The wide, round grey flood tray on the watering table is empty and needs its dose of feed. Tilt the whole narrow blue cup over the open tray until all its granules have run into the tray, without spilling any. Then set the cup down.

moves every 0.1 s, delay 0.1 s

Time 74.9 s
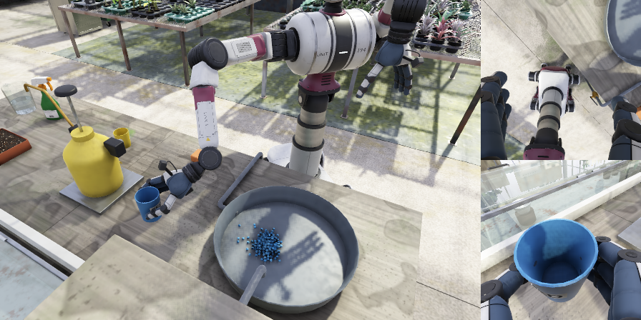C538 R423665405419543460455500590054t500460645i523530646m500532647r477533647e470585486 L606601464500600500404500471126t500576645i523426647m500426647r477426647e639524534

R450511507500500501500e492518505
R456523506
R468538504
R479546502
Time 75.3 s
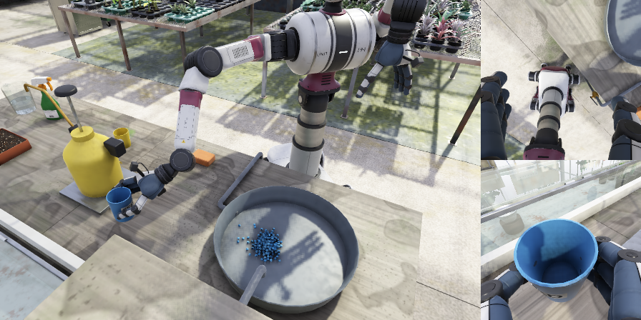C538 R402672407419542460456499590054t500460645i523530646m500532647r477533647e470596485 L606601464500600500404500471126t500576645i523426647m500426647r477426647e639524534

R490542501
R497533501
R500524501
R500517500
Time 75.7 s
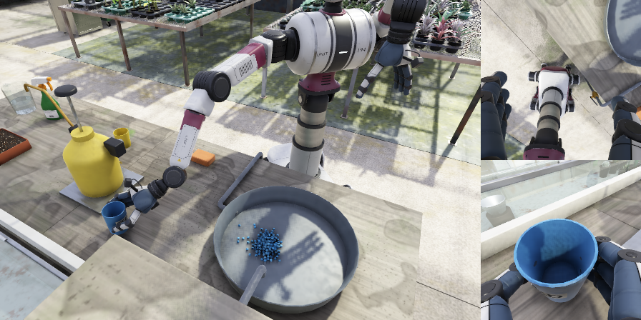C538 R398688408419542460456500590054t500460645i523530646m500532647r477533647e476610481 L606601464500600500404500472126t500576645i523426647m500426647r477426647e639524534

R500511500
R500507500
hold
hold
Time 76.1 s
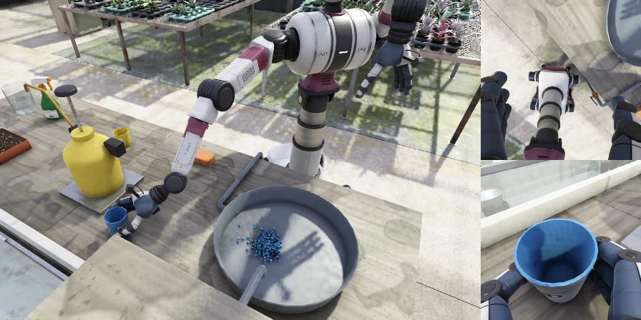C538 R398692408419542460456500590054t500460645i523530646m500532647r477533647e478614481 L606601464500600500404500471126t500576645i523426647m500426647r477426647e639524534

hold
hold
Rt500506500i500497500m500496500r500496500
Rt500501500i500499500m500499500r500499500
Rt500499500i500502500m500501500r500501500
